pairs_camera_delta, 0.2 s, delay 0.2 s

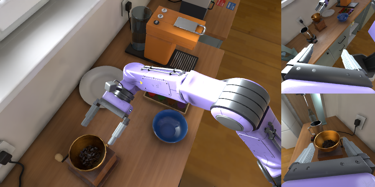R -130 118 639, -54 83 -13, -83 -50 25, 94. L 175 510 311, -41 -36 84, 88 8 47, 94. Camera 1689, 6 -52 -85

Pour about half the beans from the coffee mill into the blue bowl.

R: position x=+0 y=+13 z=+17 rotation rx=-5.8 ry=-3.5 rz=+1.7 | L: position x=+0 y=+0 z=+0
